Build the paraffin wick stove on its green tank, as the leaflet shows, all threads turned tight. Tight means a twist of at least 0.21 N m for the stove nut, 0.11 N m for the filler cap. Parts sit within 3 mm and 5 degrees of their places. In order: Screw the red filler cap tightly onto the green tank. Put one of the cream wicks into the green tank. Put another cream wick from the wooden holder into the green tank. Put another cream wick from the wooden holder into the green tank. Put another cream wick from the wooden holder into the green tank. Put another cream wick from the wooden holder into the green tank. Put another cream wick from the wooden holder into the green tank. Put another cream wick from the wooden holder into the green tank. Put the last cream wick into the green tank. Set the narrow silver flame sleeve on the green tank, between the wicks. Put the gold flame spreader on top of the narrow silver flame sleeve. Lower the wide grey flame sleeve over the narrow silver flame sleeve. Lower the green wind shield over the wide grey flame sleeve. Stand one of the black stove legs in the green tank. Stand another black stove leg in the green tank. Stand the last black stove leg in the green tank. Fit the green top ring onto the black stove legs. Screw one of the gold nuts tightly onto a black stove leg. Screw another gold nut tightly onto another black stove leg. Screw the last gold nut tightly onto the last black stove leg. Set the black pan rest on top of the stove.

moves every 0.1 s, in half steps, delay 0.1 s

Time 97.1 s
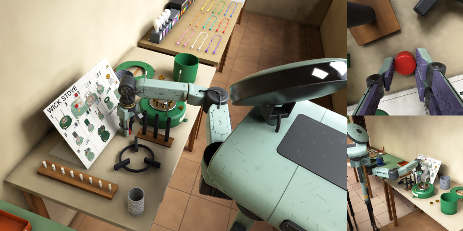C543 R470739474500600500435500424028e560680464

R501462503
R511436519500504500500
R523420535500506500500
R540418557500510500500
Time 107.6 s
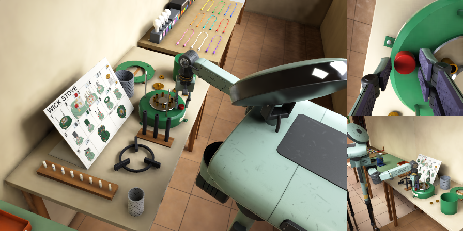C543 R531720505500600500400500493037e601674449

R500502500500418500463
R500502500500452500500
hold
hold
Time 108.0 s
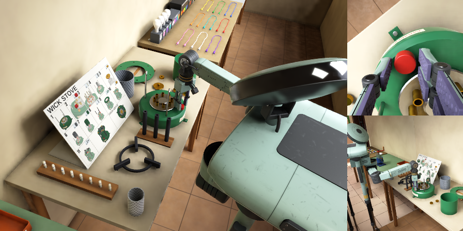C543 R531720505500600500420500440034e601674449

hold
hold
R500500500500502500500
R500500500500538500500
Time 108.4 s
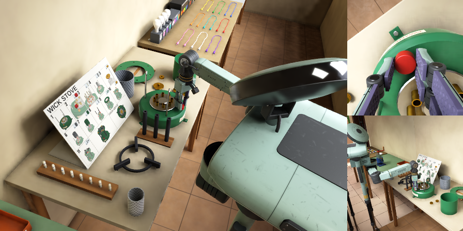C543 R531720505500600500421500439028e601674449

R500500500500582500500
R500500500500612500500
R500500500500618500500
R500500500500620500500
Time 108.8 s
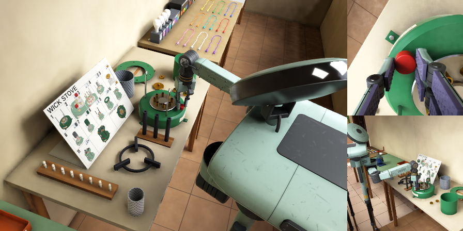C543 R531720505500600500402500481028e601672449

R500500500500618500500
R498500499500620500500
R497500501500620500500
R499500502500618500500
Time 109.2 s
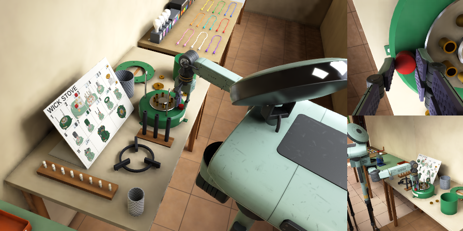C543 R532720505500600500421500561028e601669448

R499500502500620500500
R499500502500620500500
R499500502500622500500
R499500502500620500500
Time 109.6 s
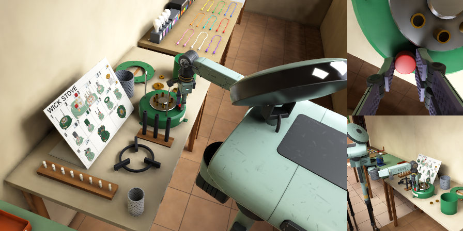C543 R531720505500600500492500600028e601666447

R499500502500620500500
R499500502500620500500
R499498502500622500500
R499498502500620500500
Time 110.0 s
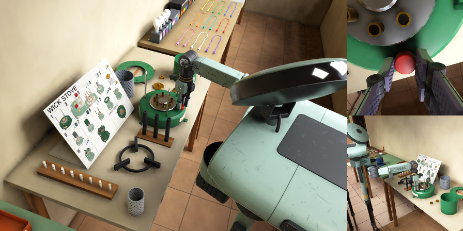C543 R531720505500600500576500565028e600660446

R499498502500620500500
R499498502500618500500e496488498
R499498502500618500500e499504502
R501498503500620500500
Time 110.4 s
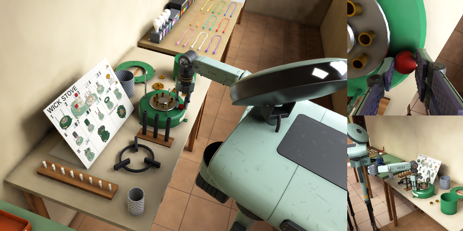C543 R531720505500600500600500497028e599657445

R501498503500620500500e498496499
R501498503501620498500e502504501
R500498500500618500500
R500498500500622500500
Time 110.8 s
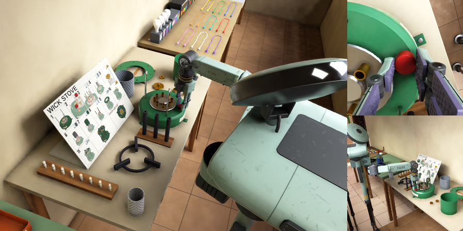C543 R531720505500600500565500424028e599657445

R500498500500618500500
R500498500500610500500
R500498500500592500500e499502502
R500498500500560500500e504520506
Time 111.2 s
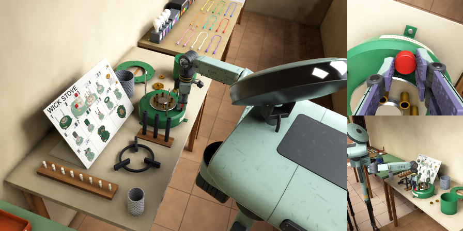C543 R531720505500600500488500401028e598652444

R500498500500526500500
hold
hold
hold
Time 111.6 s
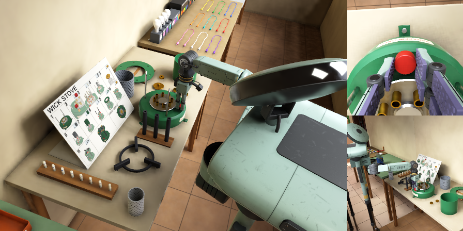C543 R531721505500600500462500407028e599655445

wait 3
R500496500
hold
hold
R500496500500500500510
R500496500500500500509
hold
hold
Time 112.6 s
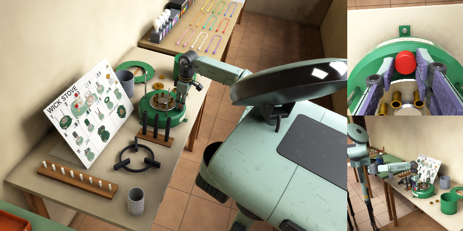C543 R531720505500600500462500407032e599655445

R500502500500484500500
R500502500500444500500
R500500500500408500500
R501500498498390499500
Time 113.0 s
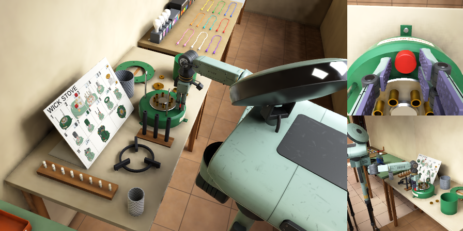C543 R531720505500600500477500403037e599656445

R501502498498390499500
R498500499500386500500
R500500500500386500500
R500500500500386500500
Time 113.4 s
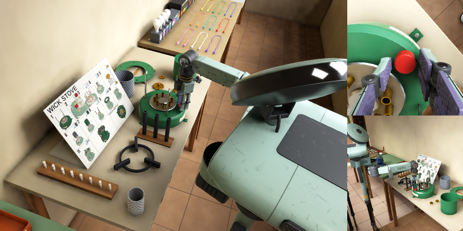C543 R531720505500600500552500414037e600660446

R500502500500386500500
R500500500500388500500
R500500500500390500500e505526504
R500500500500390500500
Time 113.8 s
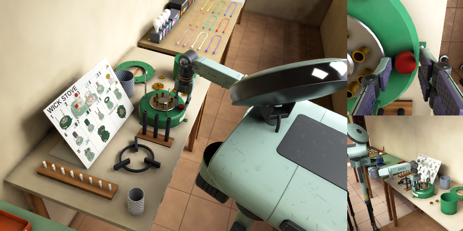C543 R531720505500600500597500478037e601664447

R500500500500400500500
R500500500500422500500
R500500500500452500463
R500500500500476500500
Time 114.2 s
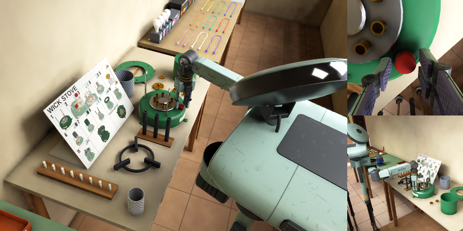C543 R531720505500600500590500544037e601668448

hold
hold
hold
hold
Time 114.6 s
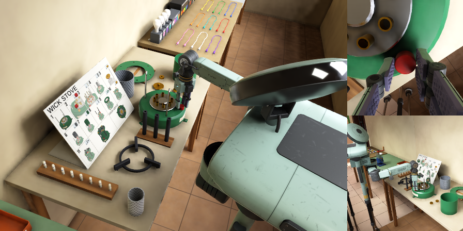C543 R531720505500600500584500554028e601669448

R500500500500516500500
R500500500500552500500
R500500500500586500500
R500500500500600500500
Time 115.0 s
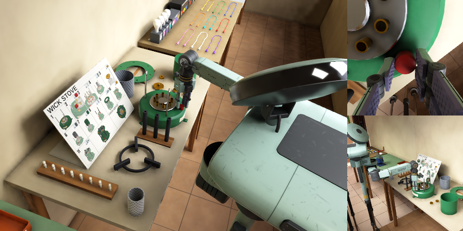C543 R531720505500600500591500540028e601668448

R500500500500602500500
R500500500500602500500
R500500500500602500500
R500500500500604500500e500486496
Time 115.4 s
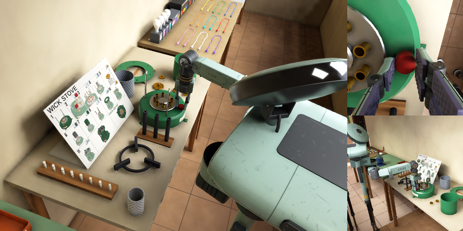C543 R531720505500600500596500471028e601664447

R498500499500594500500
R498500499500576500500
R500500500500556500500
R500502500500538500500
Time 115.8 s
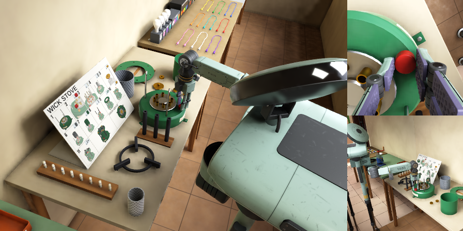C543 R531720505500600500560500420029e600661446

R500502500500526500500
R500502500500518500500
R500502500500512500500
R500502500500508500500
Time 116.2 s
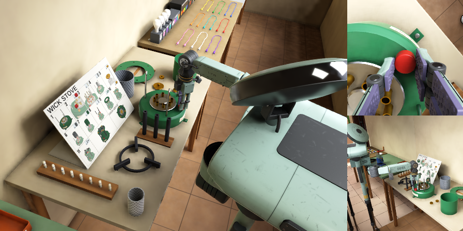C543 R531720505500600500543500410028e600660446

hold
hold
R500502500500504500510
R500502500500502500509
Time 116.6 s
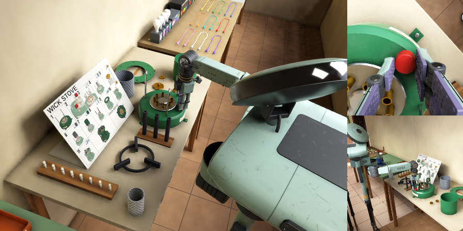C543 R531720505500600500541500409028e600660446

R500500500500502500500
hold
hold
hold
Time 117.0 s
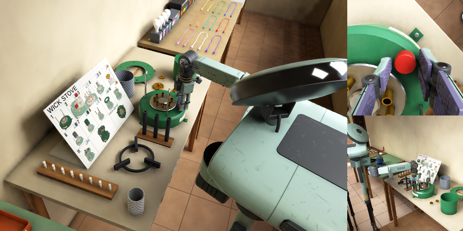C543 R531720505500600500540500408037e600660446

hold
hold
R500502500
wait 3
R500484500
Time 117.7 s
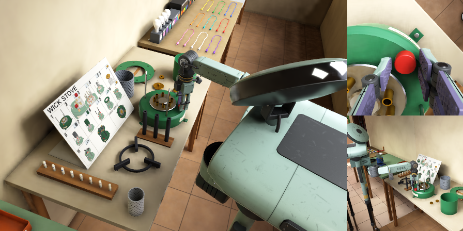C543 R531720505500600500540500408037e600660446

R501468494500498500485
R502448468500488500500
R501442436500476500500
R495444413500470500500
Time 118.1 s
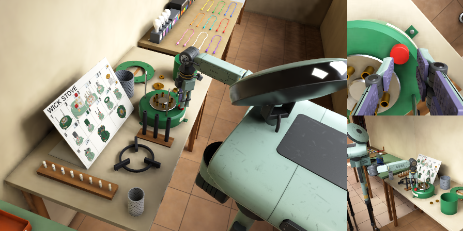C543 R531713500500600500545500411027e601657444

R486454400498468499500
R474460397498468499500e518482475
R467460398498468499500e510486483
R459464401497470501500e502504501
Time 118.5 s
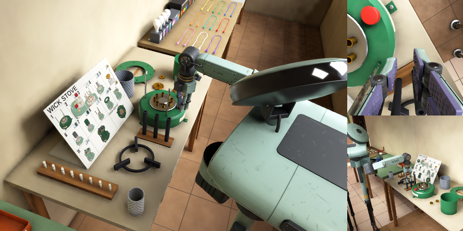C543 R528703481500600501564501423022e606651437

R452468400497472501500e493514514
R444482403497474501500e482508520
R441496401498474499500e470496521
R437512404498476499500
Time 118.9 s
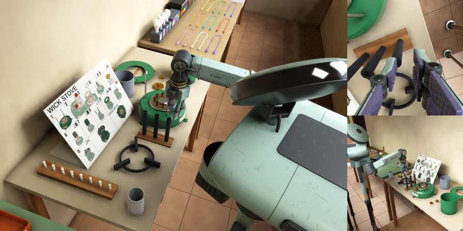C543 R518698461500600501577501437022e605652438

R436522407498478499500
R434528411497480501500e446496534
R430532409497480501500e433522552
R431532412499480502500e421526553
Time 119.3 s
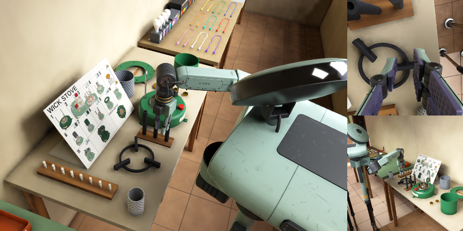C543 R505702442501600501586500449022e596650444

R430532415499480502500e413508543
R428532415499482502500e403496536
R427530416497482501500e387520541
R428530419497484501500e382522534
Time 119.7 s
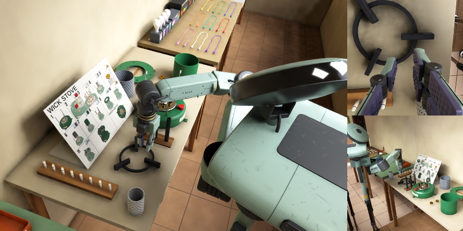C543 R491709424500600501592500461022e578652453

R425532420499484502500e381508521
R423530419499484502500e378494506
R423530419500484500500e375494498
R423530424500486500500
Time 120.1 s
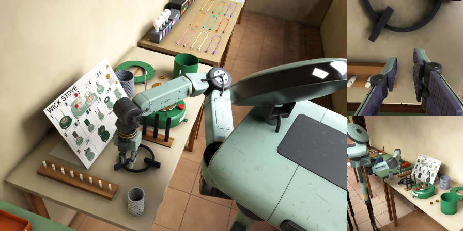C543 R475715408501600500596499472022e554653458

R429528431499486502500
R446522446499490502500
R462516464499494502500
R483506485
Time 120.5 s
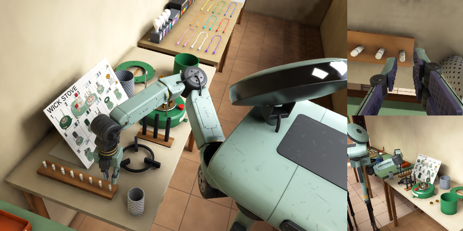C543 R463721395501600500598499480022e531653455

R494502495499498502500
hold
hold
R503510504
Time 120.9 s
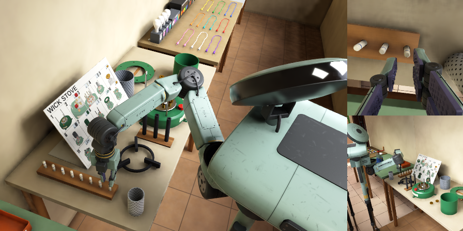C543 R461721393500600500598500482022e528653454

R503522504
R503540504
R501548503
R502540501
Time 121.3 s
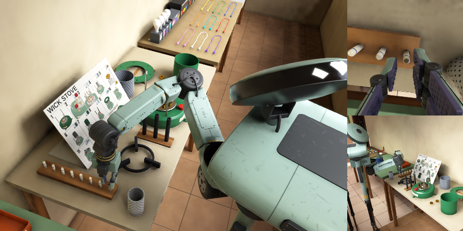C543 R462727394500600500598500482022e528655455

R500526500
hold
hold
R502500501
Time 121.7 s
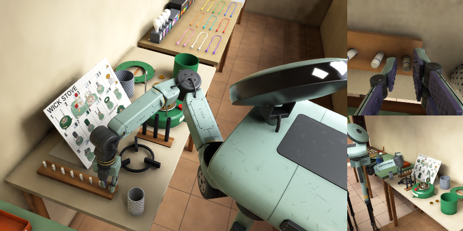C543 R462731394500600500598500482022e527657455

R502500501500500500478
R500500500
hold
hold
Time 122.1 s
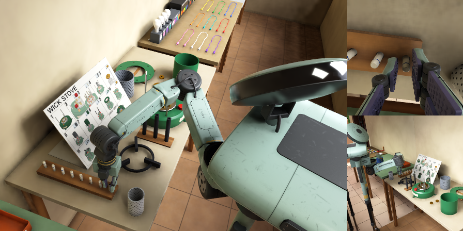C543 R462731394500600500598500482015e527657455

hold
hold
hold
hold
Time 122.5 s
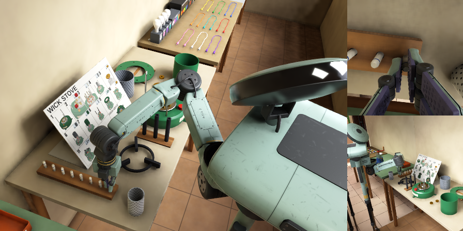C543 R462731394500600500598500482007e527657455

hold
hold
R500488500e504500502
R501472503e508496502
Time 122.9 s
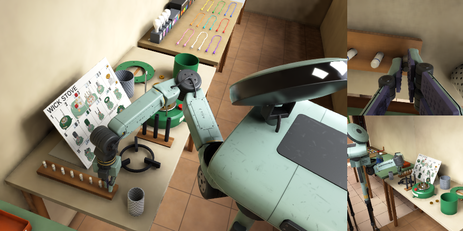C543 R462731394500600500598500482006e527657455

R504450515
R508436535500502500500
R516436565
R524446589500502500500
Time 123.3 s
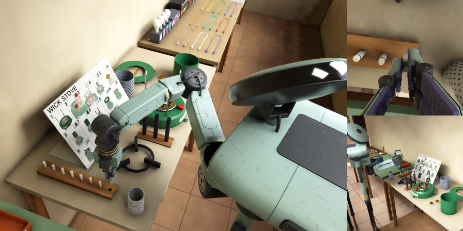C543 R463721399500600500598500481006e531654456

R531454603500502500500
R532456606501504498500e582508510
R532456604501504498500
R531456601
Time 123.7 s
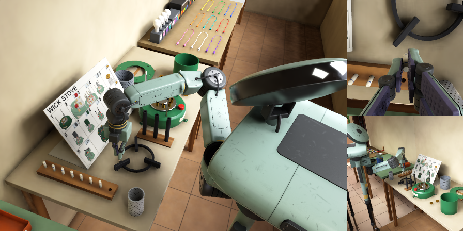C543 R469711419500600499598500479006e549654458

R535456603
R536456601500502500500
R537456604500504500500
R538454602503504499500
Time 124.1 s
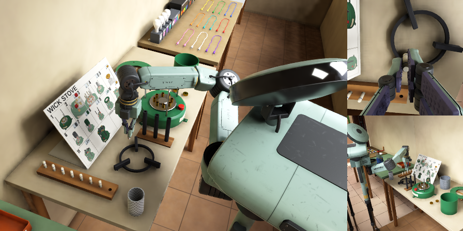C543 R476702440500600499597500478006e562655458

R540456601503504499500e534500494
R542456602
R543466600500504500500
R544474603
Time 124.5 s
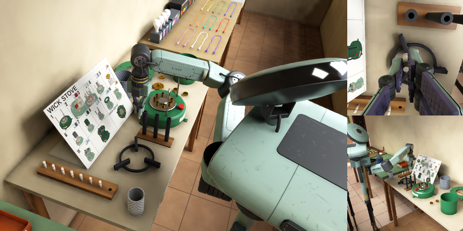C543 R484693461499600499597500475006e571655457

R548488605503504499500
R550500604
R553510607503504499500
R552514605
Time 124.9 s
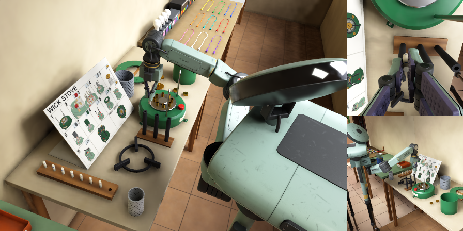C543 R494690482500600500596500473006e576656456

R553518603500504500500e511498496
R554518601e506494496
R556516600503502499500
R557520598503502499500
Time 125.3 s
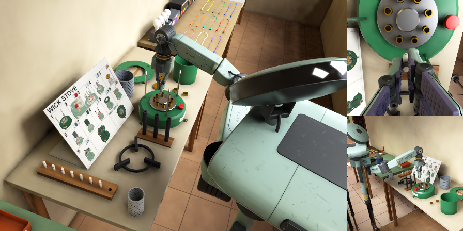C543 R505694503500600499596500471006e578657455

R550536586503504499500
R540552570
R522554542
R507546517
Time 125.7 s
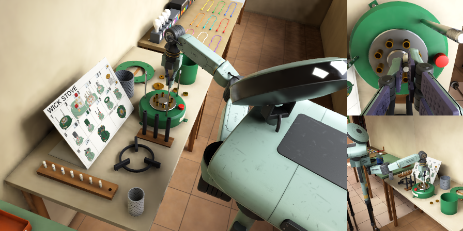C543 R515701520500600499595500469006e577660457

R499526502
hold
R498502499
hold
hold
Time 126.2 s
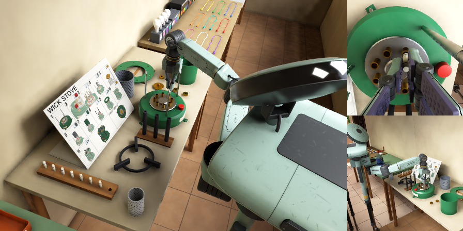C543 R516706521500600500595500469006e578663458

hold
R499502497
R499504497
R499508497
R500510500
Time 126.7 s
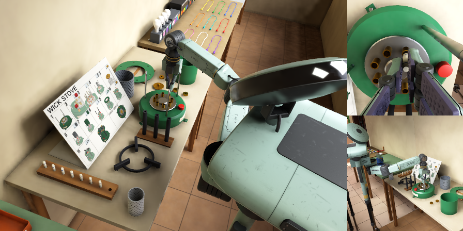C543 R516707521500600500595500469006e578664458

R500512500
R500512500
R500512500
R500512500
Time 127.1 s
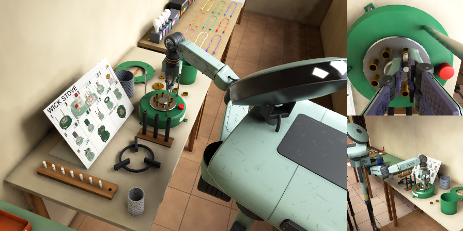C543 R516709520500600500595500469006e578665458

R500512500
R500512500
R500512500
R500512500
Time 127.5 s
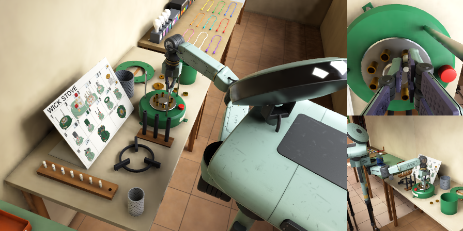C543 R516711520500600500595500469006e579666458

R500510500
hold
hold
R500500500500500500511
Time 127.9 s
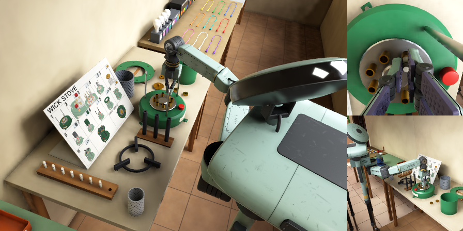C543 R516713520500600500595500469006e579667458

hold
hold
hold
hold
